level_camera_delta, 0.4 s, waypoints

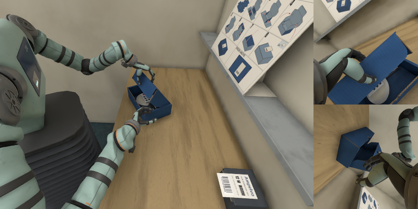R -4 469 428, 86 23 46, -47 0 88, 40, tips 13 13 104, 18 66 106, 3 65 105. L -42 428 632, 14 97 -21, -94 6 -33, 52, tips 13 -8 104, 18 -72 105, 3 -73 105. Base. Camera 1405, 2 68 73, 100 -3 0

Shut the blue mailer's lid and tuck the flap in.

R513495477502506527501t500500500i500500500m500500500 L500507500505502488480t501493500i500506500m500504500 B500500500
